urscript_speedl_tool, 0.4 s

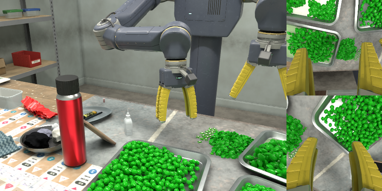R 103 367 775, 3 99 -15, -97 0 -24, 78. L 311 270 678, 0 100 0, -93 0 38, 110. Camera 1260, 0 35 93, 100 0 0

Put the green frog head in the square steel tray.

halt
